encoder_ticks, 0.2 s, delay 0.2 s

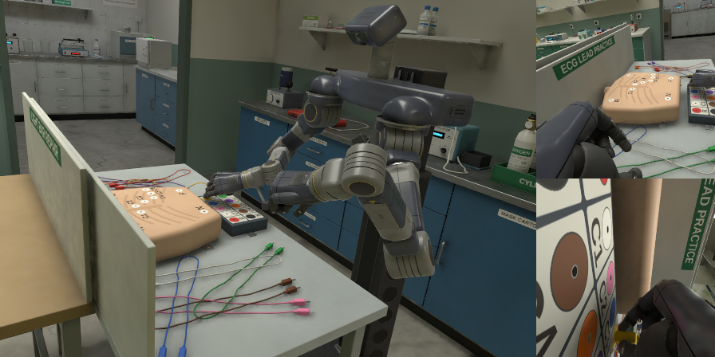R joints 76 45 -128 119 -35 -81 31, 444 -250 52, 41 -70 -59, 91 39 18, 0, tips 8 39 122, 16 60 125, 7 45 63, -10 43 56, -22 41 51. L joints 65 58 -30 84 99 -113 -17, 413 323 258, -18 -50 -85, -75 63 -21, 11, tips 15 -28 124, 15 -65 125, 6 -44 74, -10 -40 66, -21 -39 60. Torso joints 544. Base. Camera 753 1041 590, -35 -88 -33, -94 34 10
2910,2558,591,3401,1648,1130,2402,0,8,39,122,16,60,125,7,45,63,-10,43,56,-22,41,51,2782,2702,1711,3006,3175,766,1853,11,15,-28,124,15,-65,125,6,-44,74,-10,-40,66,-21,-39,60,544,0,0,2048

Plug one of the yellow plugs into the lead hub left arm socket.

2905,2556,601,3403,1658,1124,2391,2,8,36,122,16,63,125,7,45,63,-10,43,56,-22,42,51,2783,2702,1712,3007,3176,766,1853,11,15,-28,124,15,-65,125,6,-43,74,-10,-41,66,-21,-39,60,544,0,0,2048
